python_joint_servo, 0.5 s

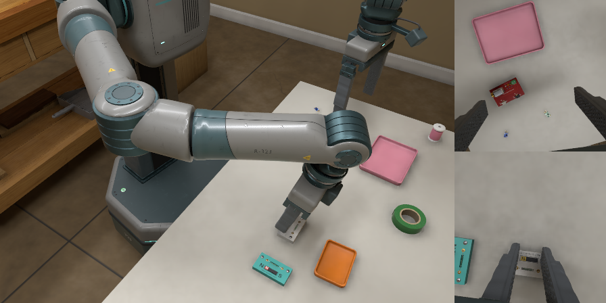R joints 90 26 -89 66 97 -103 -150, 690 -224 24, -25 -5 -97, -19 98 0, 32. L joints 99 20 -84 85 98 -99 66, 647 64 137, 0 0 -100, 0 -100 0, 128. Torso joints 557. Camera 919 -642 665, -49 52 -70, 73 69 0
right.servo_j([1.575, 0.459, -1.560, 1.150, 1.692, -1.805, -2.626])
right.gripper.move(0.032)
left.servo_j([1.727, 0.347, -1.471, 1.485, 1.703, -1.735, 1.158])
left.gripper.move(0.128)
torso.move(0.557)

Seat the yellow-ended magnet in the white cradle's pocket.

right.servo_j([1.633, 0.476, -1.538, 1.192, 1.731, -1.867, -2.590])
right.gripper.move(0.050)
left.servo_j([1.727, 0.347, -1.471, 1.486, 1.702, -1.734, 1.159])
